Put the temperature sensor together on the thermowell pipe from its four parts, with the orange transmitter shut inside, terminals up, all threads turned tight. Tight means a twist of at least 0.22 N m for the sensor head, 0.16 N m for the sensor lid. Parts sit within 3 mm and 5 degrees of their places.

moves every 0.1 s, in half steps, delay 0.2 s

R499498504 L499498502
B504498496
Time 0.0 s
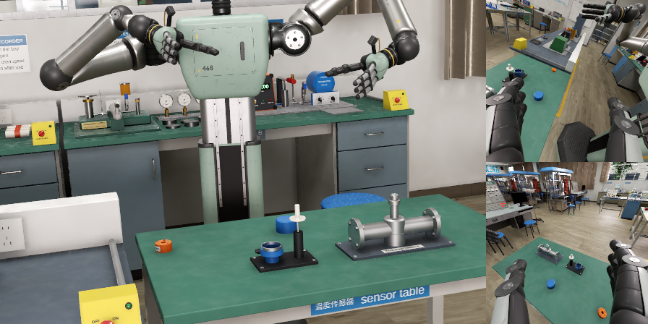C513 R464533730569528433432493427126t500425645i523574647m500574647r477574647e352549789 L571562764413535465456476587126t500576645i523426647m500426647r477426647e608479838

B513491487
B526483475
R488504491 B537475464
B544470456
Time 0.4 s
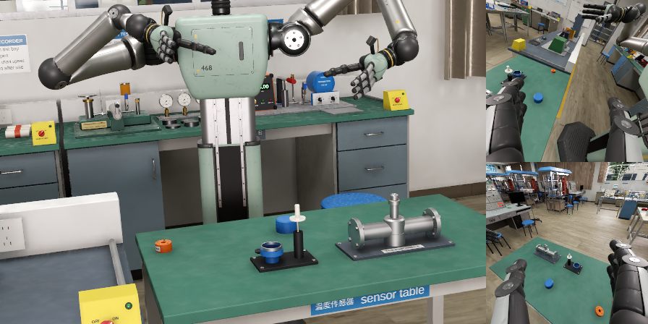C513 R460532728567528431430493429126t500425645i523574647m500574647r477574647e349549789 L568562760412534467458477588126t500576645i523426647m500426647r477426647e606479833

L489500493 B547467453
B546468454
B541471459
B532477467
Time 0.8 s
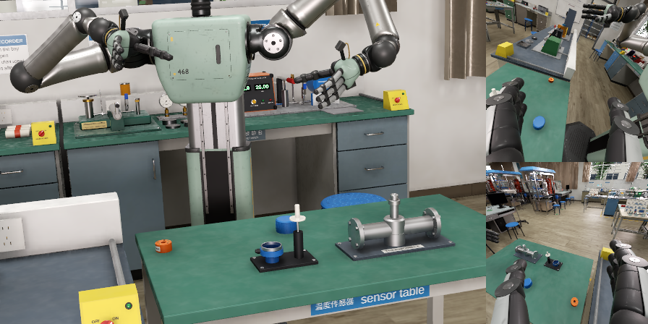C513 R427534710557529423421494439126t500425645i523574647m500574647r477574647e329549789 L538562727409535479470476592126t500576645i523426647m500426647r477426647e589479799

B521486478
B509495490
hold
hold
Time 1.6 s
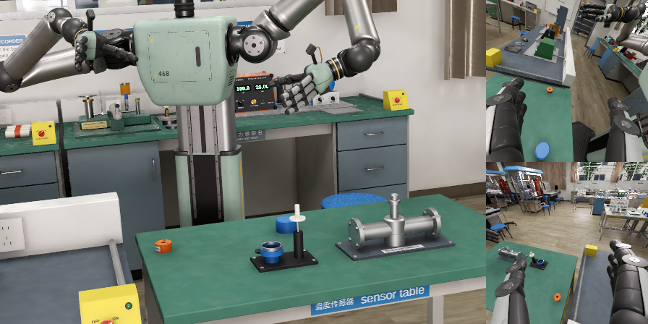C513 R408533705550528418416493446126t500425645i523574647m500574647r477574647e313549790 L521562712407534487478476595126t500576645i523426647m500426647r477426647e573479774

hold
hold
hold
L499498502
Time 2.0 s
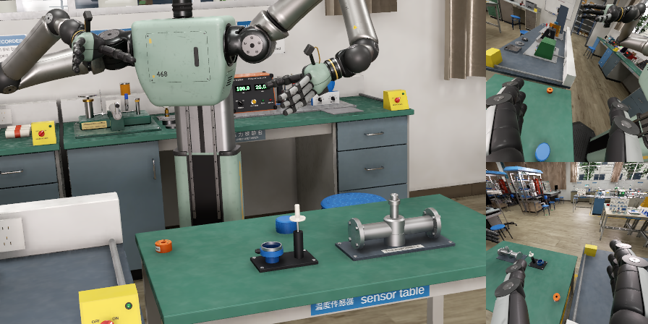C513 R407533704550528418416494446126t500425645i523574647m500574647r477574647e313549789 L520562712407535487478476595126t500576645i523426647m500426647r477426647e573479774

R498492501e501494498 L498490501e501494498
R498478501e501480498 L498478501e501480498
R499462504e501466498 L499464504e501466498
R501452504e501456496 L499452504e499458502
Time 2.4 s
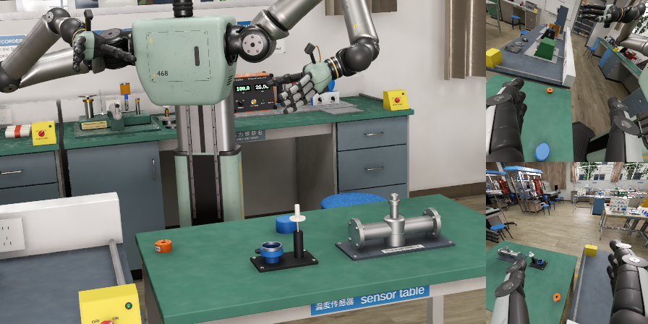C513 R407532704550529418416494446126t500425645i523574647m500574647r477574647e313549789 L520561711407534487478476595126t500576645i523426647m500426647r477426647e573479774

R501446504e502454494 L499446504e498456506
R499452504e502458494 L499450502e499458502
R498458501e501462498 L499458502e501462498
R498460501e500462500 L499460502e502462499
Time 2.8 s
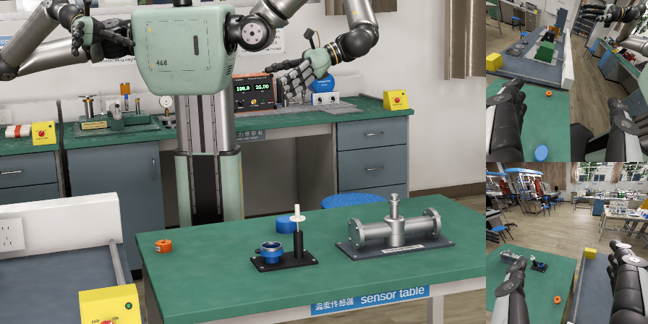C513 R408521704550528418416493446126t500425645i523574647m500574647r477574647e313539788 L520551712407535487478476595126t500576645i523426647m500426647r477426647e573470775

R499458502e500460500 L499458504e502460499
R499456504e500458500 L499456504e501458498
R499458504e500460500 L499458504e501460496
R499458504e500460500 L499458502e501460498
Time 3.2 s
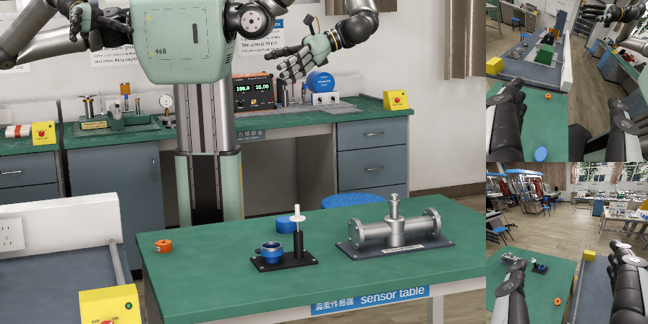C513 R408511704550528418416494446126t500425645i523574647m500574647r477574647e313528788 L520541712407535487478476595126t500576645i523426647m500426647r477426647e573459775

R499460504e500462500 L499460502e501462496
R499470504e498468506 L499470504e502466492
R499484502e500482506 L499482504e502480492
hold
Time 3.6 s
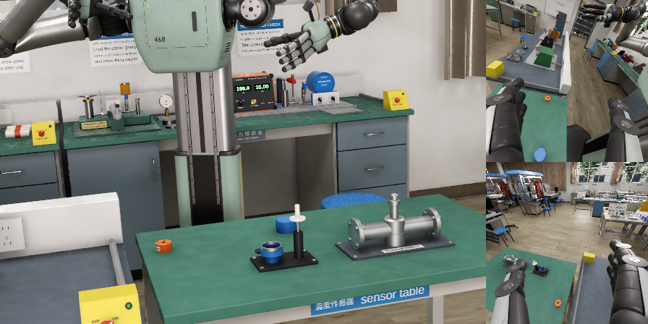C513 R407504704550528418416493446126t500425645i523574647m500574647r477574647e313522788 L520533712407535487478476595126t500576645i523426647m500426647r477426647e573452774

hold
hold
hold
hold
Li500497499r500497499
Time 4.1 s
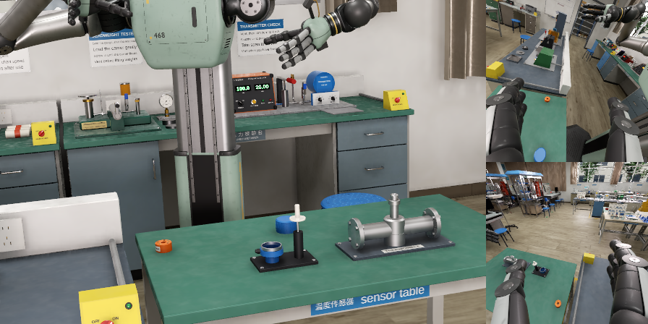C513 R408503704550528418416494446126t500425645i523574647m500574647r477574647e313519789 L520532712407535487478476595126t500576645i523426647m500426647r477426647e573449774

Li500489495r500489495
Li500480489r500480489
Li500481489r500481489
Li500484489r500484489
Li500489491r500489491
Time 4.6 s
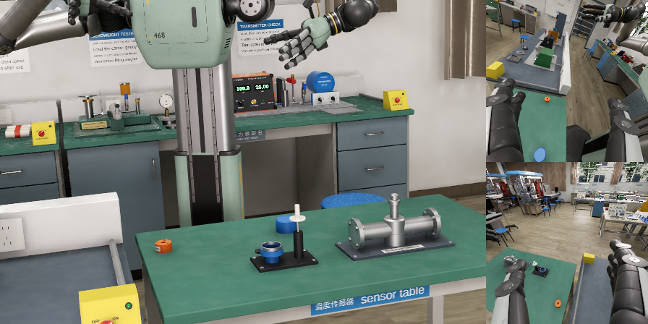C513 R408503704550528418416493446126t500425645i523574647m500574647r477574647e313519789 L520532712407535487478476595126t500576645i523412640m500426647r477412640e573449774

Li500493494r500493494
hold
hold
L499500502
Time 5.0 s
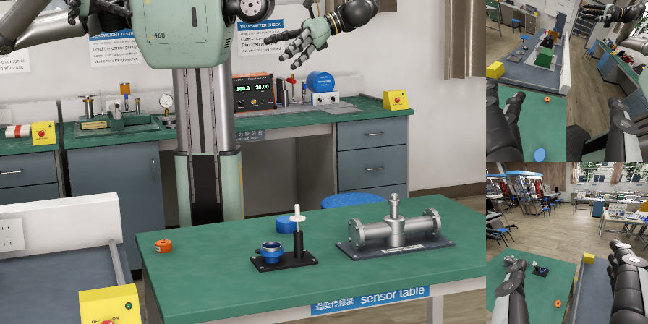C513 R408503704550528418416493446126t500425645i523574647m500574647r477574647e313519789 L520532712407535487478476595126t500576645i523398630m500426647r477398630e573449774

L502502499502496501500
R499498504 L508506492506490502500
L514510485512484503500e519516513
L520514480515480504500e525524521
L527520476519474505500e527530522
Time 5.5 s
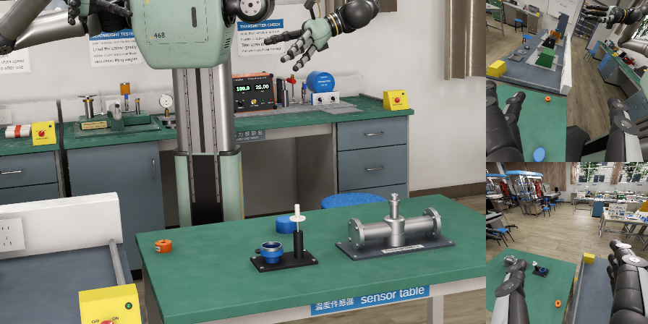C513 R407503704550528418416494446126t500425645i523574647m500574647r477574647e313519789 L521533710407534485475474593126t500576645i523398629m500426647r477398629e574450774

L531530471523470506500e530536520
L532536467528466510500e534544521
L533546463534462513500e535552522
L534554459538460514500e534558520
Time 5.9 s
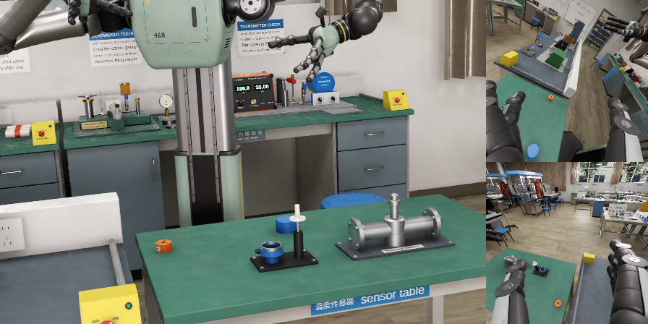C513 R408503704550528418416493446126t500425645i523574647m500574647r477574647e313519789 L526538704410534473460460583126t500576645i523398629m500426647r477398629e580456779

L530564458541458515500e533566515
L524576459545456518500e533574515
L515584459548458521500e530580504
L503592459553458520500e524584494
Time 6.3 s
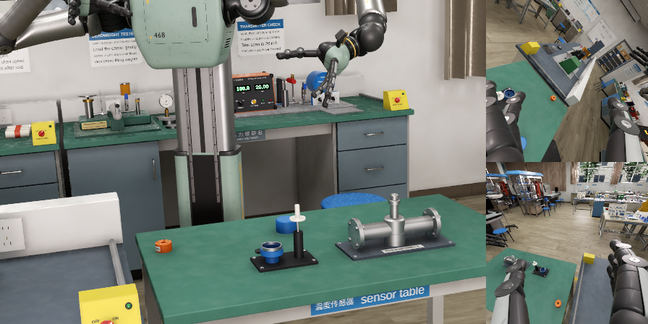C513 R408503704550528418416493446126t500425645i523574647m500574647r477574647e313519789 L534550695417534456446435553126t500576645i523398629m500426647r477398629e587469783

L490596460554460521500e518584486
L477598461557464519500e511582474
L464598463557466518500e505580466
L451598466557468513500e500580454
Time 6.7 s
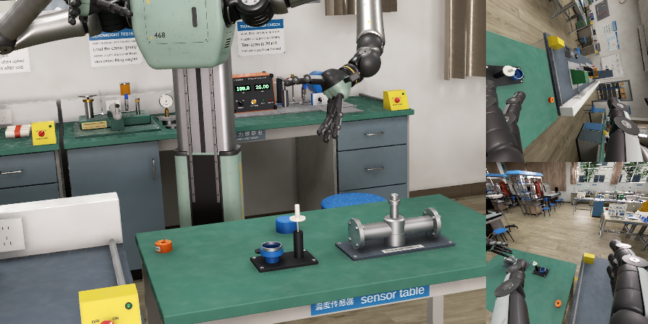C513 R408503704550529418416493446126t500425645i523574647m500574647r477574647e313519789 L536570685426540446449414506126t500576645i523398629m500426647r477398629e593488782

L442590470556472509500e488572445
L437582473555474504500e482564437
L434572476550476499500e478554430
L433562478548478492500e468544425
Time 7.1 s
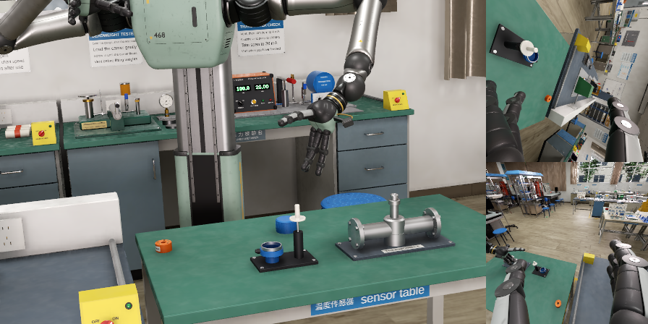C513 R408503704550529418416493446126t500425645i523574647m500574647r477574647e313519789 L525594676434556450466418453126t500576645i523398629m500426647r477398629e591508769

L436550475543478487500e462532419
L444540479538480481500e456522418
L456524478531480477500e453506419
L467510477526482474500e451498422
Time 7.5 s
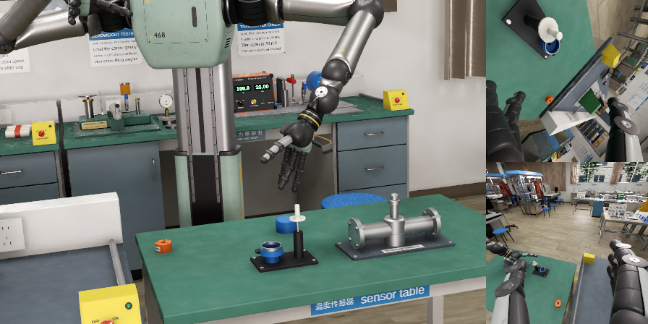C513 R408503704550528418416493446126t500425645i523574647m500574647r477574647e313519789 L513607671443572461473438426126t500576645i523398629m500426647r477398629e586515756

L478498473518482472500e452490431
L486490474514482473500e448484432
L495480472508482471500e450474439
L500472469503484472500e449472443
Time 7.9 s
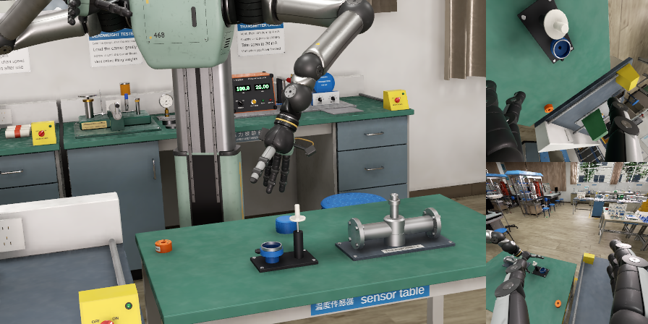C513 R407503704550528418416493446126t500425645i523574647m500574647r477574647e313519789 L506611665464588470476460412126t500576645i523398629m500426647r477398629e574514737

L506470471501486473500e453476452
L508466471498486477500e457474459
L509466475497488479500e465476468
L509470482496490482500e468480473
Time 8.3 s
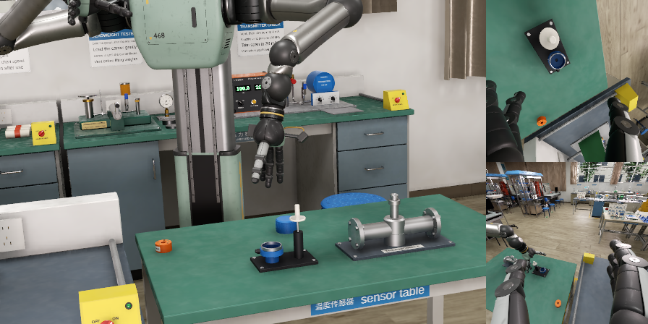C513 R407503704550528418416494446126t500425645i523574647m500574647r477574647e313519789 L507607659483594470479467408126t500576645i523398629m500426647r477398629e567509730

L508474486495492486500e475480479
L507480489496496491500
L503486495498498493500
hold
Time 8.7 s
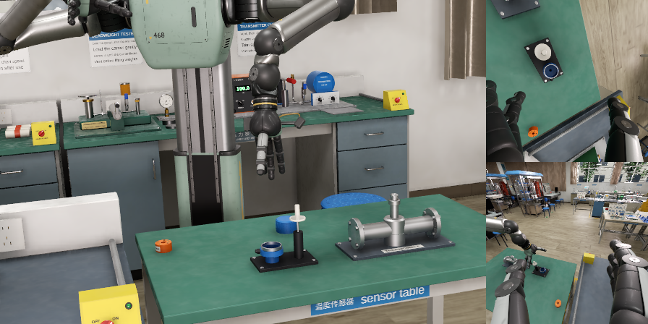C513 R407503704550528418416494446126t500425645i523574647m500574647r477574647e313519789 L509600653498594466482466408126t500576645i523398629m500426647r477398629e561504724

hold
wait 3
L499496504
hold
hold
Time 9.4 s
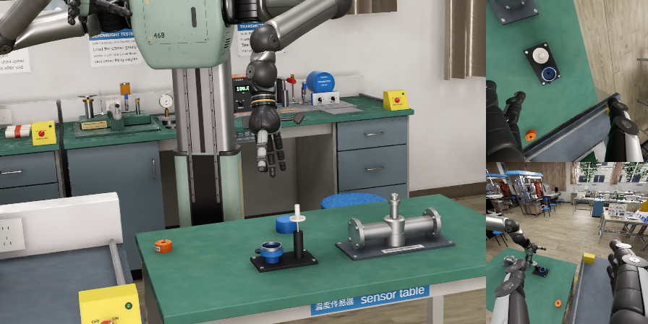C513 R407503704550528418416494446126t500425645i523574647m500574647r477574647e313519789 L509599653501594466482466408126t500576645i523398629m500426647r477398629e560503724

hold
L490506499502478509500t500497500m500504500
L480514497504454518500t500493500m500507500
L472524495503430526500t500490500m500510500
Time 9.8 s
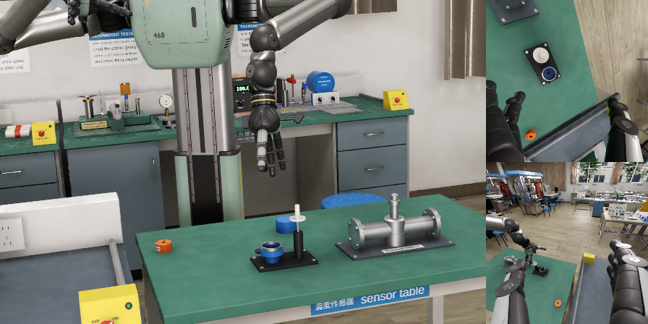C513 R407503704550528418416494446126t500425645i523574647m500574647r477574647e313519789 L509599653500594466484466407126t500575645i523398629m500426647r477398629e560503724

L471528492504412530500t500489500m500510500
L472530495501404534500t500491500m500510500
L478530496499400535500t500492500m500510500e480530490
L484532500498398537500t500494500m500511500
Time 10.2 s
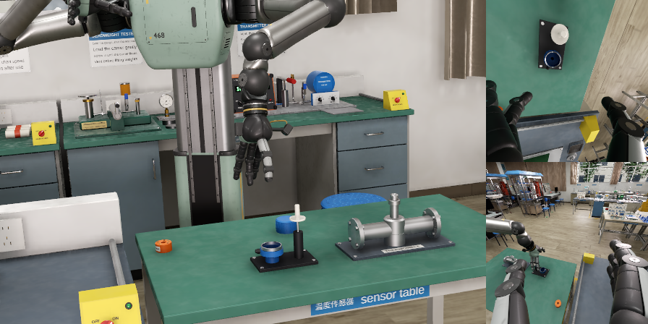C513 R407503704550528418416494446126t500425645i523574647m500574647r477574647e313519789 L503605651500595469543472414108t500564645i523398629m500438647r477398629e555509721

L488530499498398537500t500494500m500510500
L493534502501398535500t500494499m500504500
L496534501503398536500t500493499m500504500
L499532502503400536500t500496500m500501500
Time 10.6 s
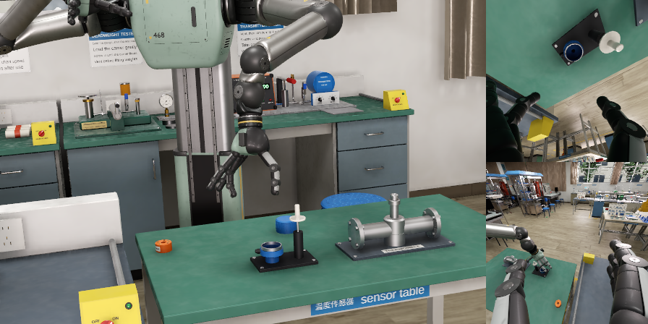C513 R407503704550528418416493446126t500425645i523574647m500574647r477574647e313519790 L500612650498595467595492471089t500557646i523398629m500450647r477398629e553516720

L505532503501398534500t500495500i500502502m500515499r500502502e493534504
L507532506501398534500t500502500i500499500m500501500r500499500e493532504
L509532506504398532500t500499500
L513530506511402530500t500499500m500498500
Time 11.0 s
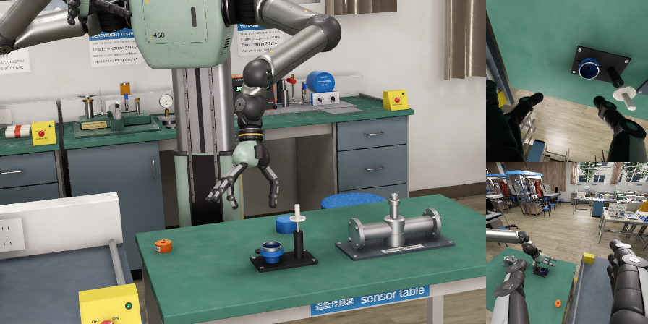C513 R407503704550528418416494446126t500425645i523574647m500574647r477574647e313519790 L501620650498595468582519553075t500552645i523398630m500459647r477398630e552526722

L515530504516406525500t500496500m500497500
L515528504524412519500
L515526504529418514500m500498500
L515524504528428510500i500498498r500498498
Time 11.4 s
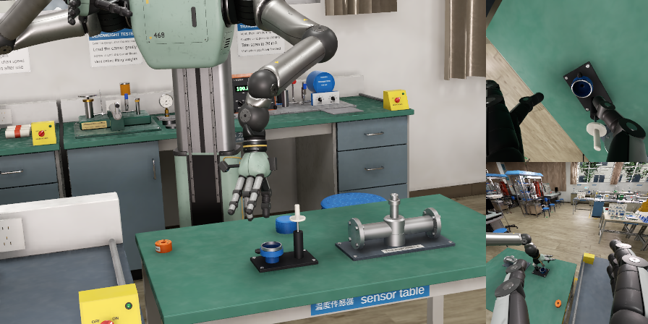C513 R407503704550528418416493446126t500425645i523574647m500574647r477574647e313519789 L504627651500597477531522593079t500551645i523399630m500454647r477399630e549532722

L517526505526438505500
L519526507518456501500
L519524507508480500500
L515516506504494501500
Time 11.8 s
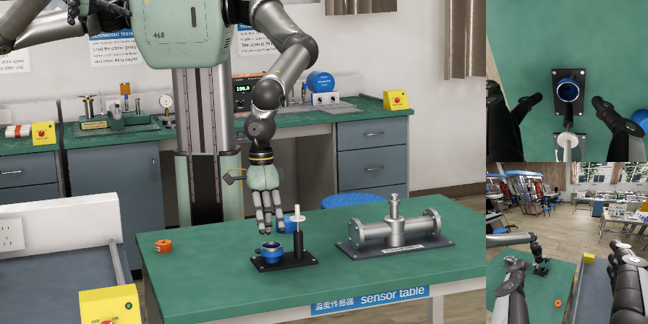C513 R407503704550528418416494446126t500425645i523574647m500574647r477574647e313519789 L507633652500600497480503598078t500549645i523399631m500453647r477399631e536536718

L507504504
hold
hold
hold
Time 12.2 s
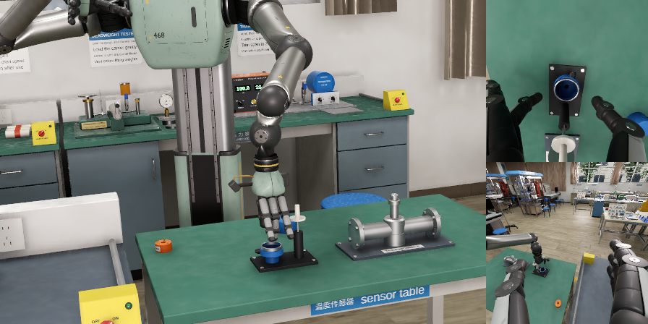C513 R407503704550528418416493446126t500425645i523574647m500574647r477574647e313519789 L509636653499600500474500597078t500549645i523399631m500453647r477399631e532537717

hold
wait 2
L503518503t500497500i500498498m500503500r500498498
L506538502499500498500t500496500m500505500
L503546503
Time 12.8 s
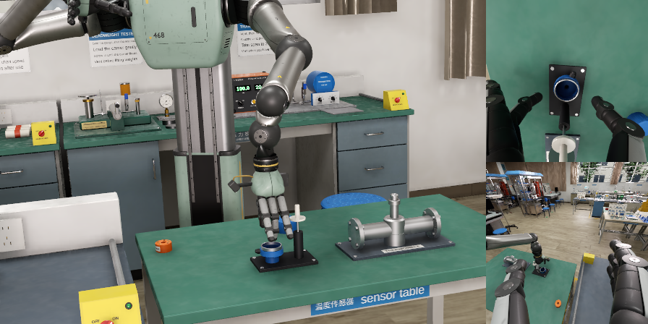C513 R407503704550528418416494446126t500425645i523574647m500574647r477574647e313519789 L509636653499600500474500597078t500549645i523399631m500453647r477399631e532537717

L502542501t500497500m500505500
L503534503m500505500
L501520502t500498500m500505500
L501510504t500497500m500505500
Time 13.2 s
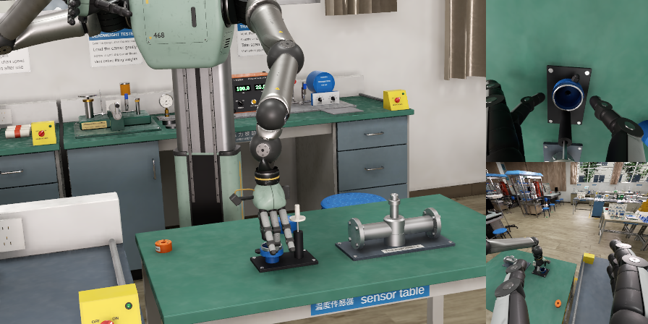C513 R407503704550528418416494446126t500425645i523574647m500574647r477574647e313519789 L510646653500600500474500597070t500546645i523400631m500458647r477400631e525541717

Lt500496500m500505500
L501500504t500496500m500505500
Lt500496500m500505500
Lt500495500m500505500
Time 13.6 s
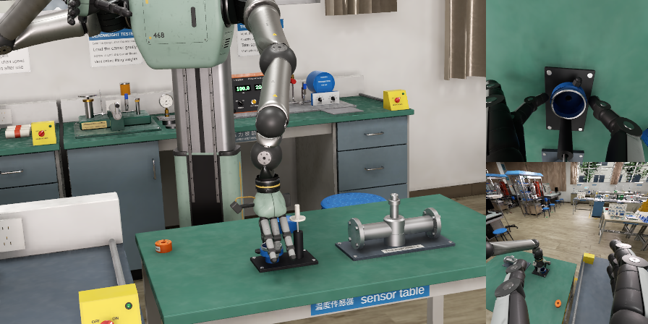C513 R407503704550528418416494446126t500425645i523574647m500574647r477574647e313519789 L510649653500600500474500597062t500543645i523400631m500464647r477400631e521542717

Lt500495500m500505500
L501496504t500500499m500501500
Lt500495499i500499499m500509498r500499499
Lt500489498i500502501m500518495r500502501
Lt500483497i500505504m500524493r500505504
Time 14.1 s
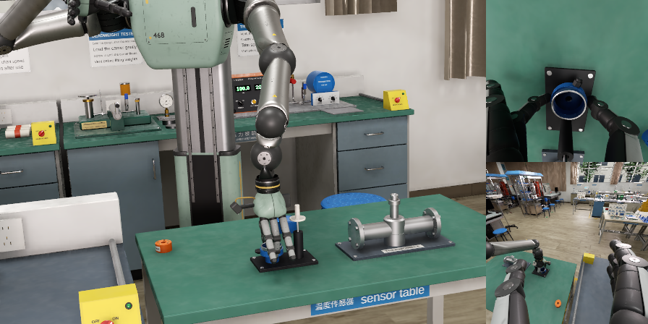C513 R407503704550528418416494446126t500425645i523574647m500574647r477574647e313519789 L510650652500600500474500597054t500540645i523400631m500468647r477400631e521542716

Li500506505r500506505
Lt500482497i500505504m500523493r500505503
L500494506t500483497i500503502r500503502
L500494508i500503502r500503502
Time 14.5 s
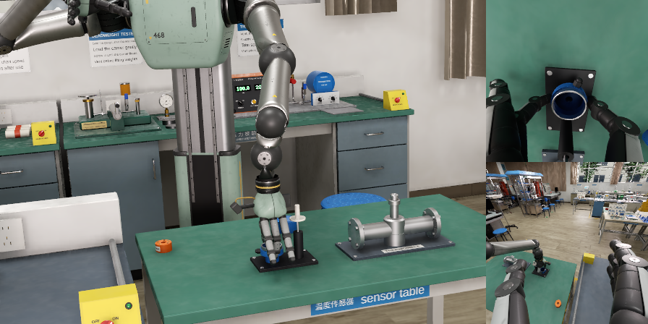C513 R407503704550528418416494446126t500425645i523574647m500574647r477574647e313519789 L510650652500600500474500597051t500539645i523407637m500470646r477407637e521542716

Lr500506504
Li500503502r500505503
L501496504
hold
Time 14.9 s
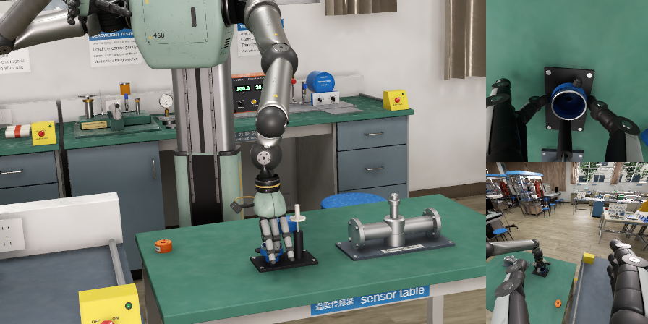C513 R407503704550528418416494446126t500425645i523574647m500574647r477574647e313519789 L510649653501600500474500597051t500538645i523410639m500470646r477411640e522542717

Lr500502501
hold
L499496504e492510506
Lr500503501e494516509
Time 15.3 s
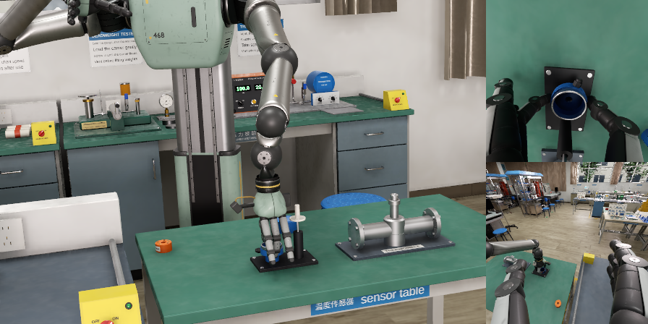C513 R407503704550528418416494446126t500425645i523574647m500574647r477574647e313519789 L510649653501600500474500597051t500538645i523413641m500470646r477415642e522542717

hold
L498498506e496512507
Lr500504501e497516510
Le499516510
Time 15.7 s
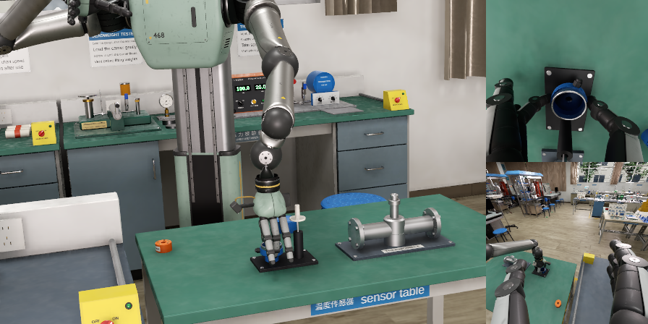C513 R407503704550528418416494446126t500425645i523574647m500574647r477574647e313519790 L510649653500600500474500597051t500538645i523413641m500470646r477418644e522545718

Le499516510
L498498506e499518510
L498498506499500502500e499518512
Le496520514
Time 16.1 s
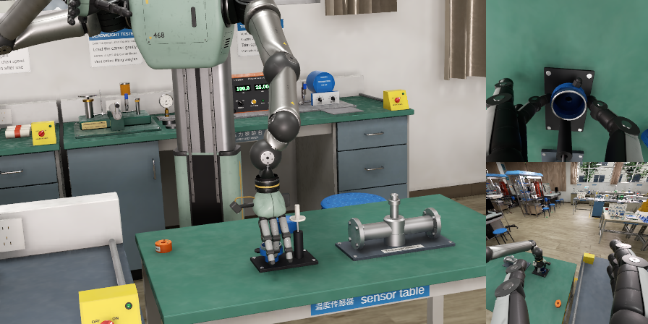C513 R407503704550528418416494446126t500425645i523574647m500574647r477574647e313519789 L510649653501600500474500597051t500538645i523413641m500470646r477422645e524550721

L498496506e494522513
Le494524515
L497498503e491524516
Le490524516
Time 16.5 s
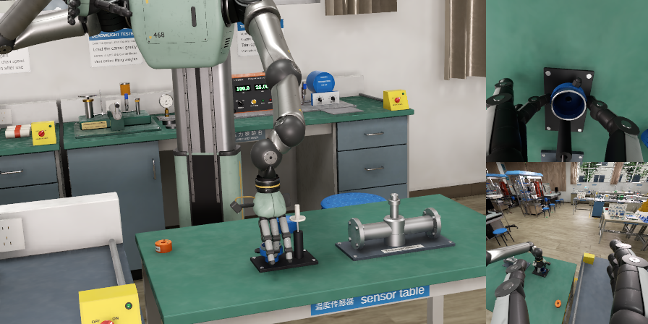C513 R407503704550528418416494446126t500425645i523574647m500574647r477574647e313519790 L510649653500600500474500597051t500538645i523413641m500469646r477422645e524554724

L497496503e487526517
Le485526519
L497496503e485524519
Le482524520
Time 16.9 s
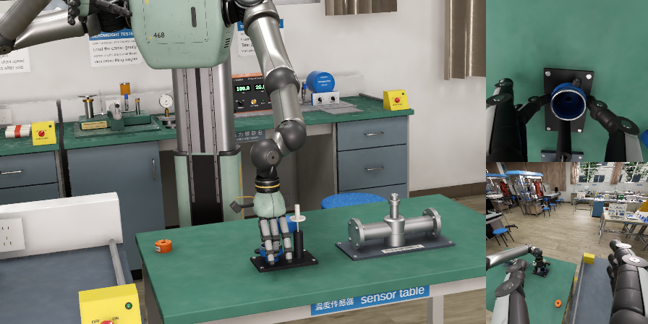C513 R407503704550528418416494446126t500425645i523574647m500574647r477574647e313519790 L511649653500600500474500597051t500537645i523413641m500469646r477422645e523561730

Le480526520
L495496503e478522519
Le478520519
Le479518517
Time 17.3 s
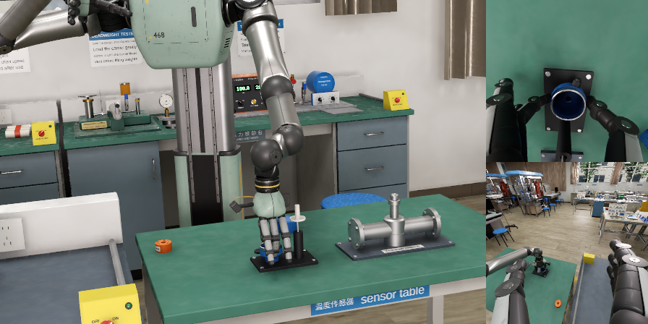C513 R407503704550528418416494446126t500425645i523574647m500574647r477574647e313519790 L511649653500600500474500597051t500537645i523413641m500469646r477422645e520566734

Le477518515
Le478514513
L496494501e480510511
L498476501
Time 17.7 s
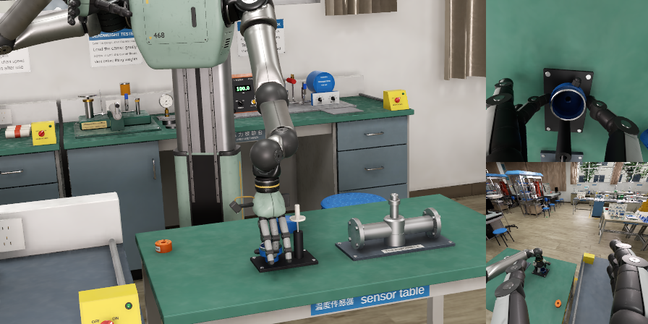C513 R407503704550528418416494446126t500425645i523574647m500574647r477574647e313519789 L511649653500600500474500597051t500537645i523413641m500469646r477422645e516571738

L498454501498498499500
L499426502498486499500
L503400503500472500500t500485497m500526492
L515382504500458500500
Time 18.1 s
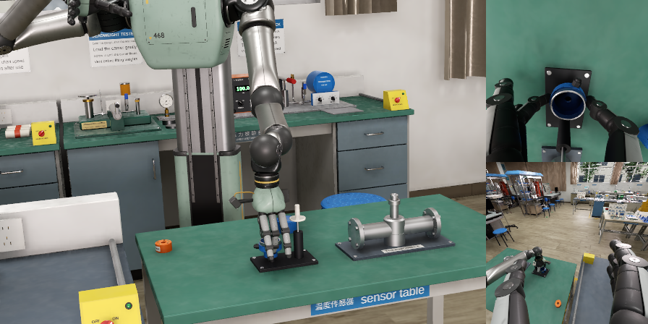C513 R407503704550528418416494446126t500425645i523574647m500574647r477574647e313519789 L511645653500600500473500596050t500537645i523413641m500469646r477422645e513574742

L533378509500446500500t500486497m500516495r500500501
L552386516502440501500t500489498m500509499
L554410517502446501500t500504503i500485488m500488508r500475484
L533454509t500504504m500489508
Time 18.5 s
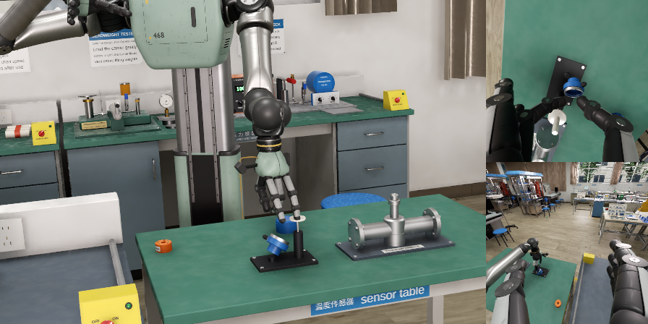C513 R407503704550528418416494446126t500425645i523574647m500574647r477574647e313519789 L514622655500600499447501585011t500523642i523413641m500494639r477422645e508575744

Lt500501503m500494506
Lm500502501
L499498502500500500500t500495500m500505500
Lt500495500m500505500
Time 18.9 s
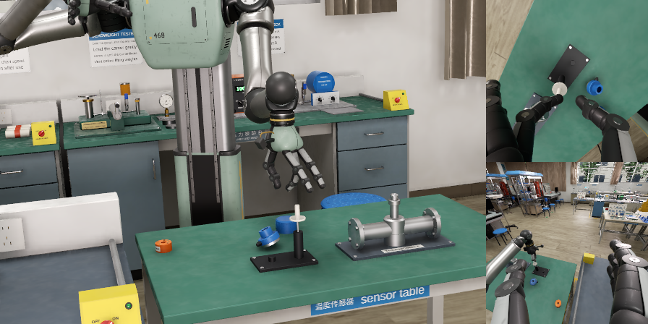C513 R407503704550528418416494446126t500425645i523574647m500574647r477574647e313519789 L521611657500600500428500570017t500522645i523399630m500487647r477399630e508575743

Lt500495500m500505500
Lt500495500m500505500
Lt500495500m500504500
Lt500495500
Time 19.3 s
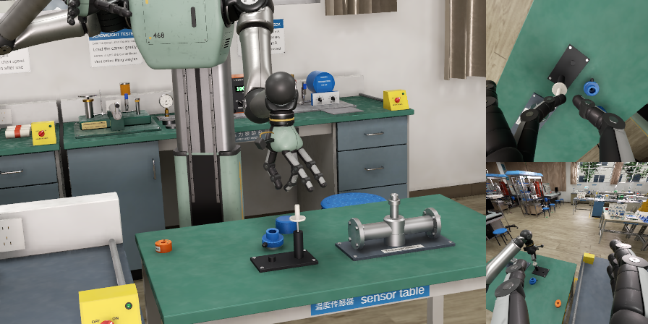C513 R407503704550528418416494446126t500425645i523574647m500574647r477574647e313519789 L521611657500600500428500570008t500517645i523398629m500492647r477397629e508575743

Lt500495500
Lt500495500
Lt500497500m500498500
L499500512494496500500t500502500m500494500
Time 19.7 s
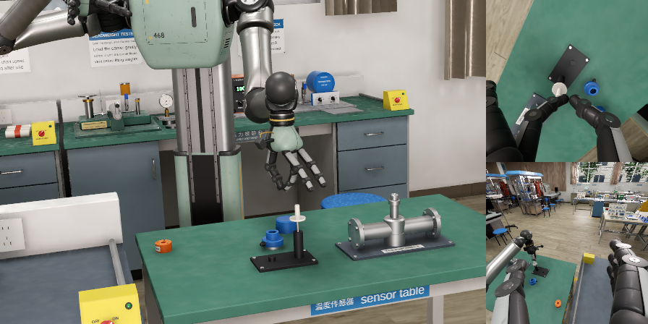C513 R407503704550528418416494446126t500425645i523574647m500574647r477574647e313519789 L521611657500600500428500570000t500512645i523398629m500495647r477397629e508575743

L497502528485488500500t500506500m500491500
L491506549477480500500t500509500m500489500
L488506567468474502500t500511500m500488500
L486508575464470505500t500512500m500488500
